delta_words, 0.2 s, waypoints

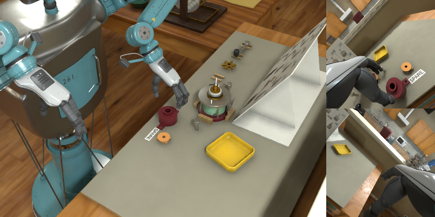R -247 629 640, 0 100 0, 83 0 -55, 96, tips 15 -12 123, 21 106 124, 4 106 125. L -9 839 944, 1 100 0, -84 1 55, 74, tips 15 -2 124, 24 -91 125, 7 -91 126. Base. Camera 944, -2 68 73, 100 3 0

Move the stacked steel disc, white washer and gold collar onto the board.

R right 0t500500500 L right 17 up 48 away 4 ccw 3 open 1t500500500i500500500m500501500 B500500500
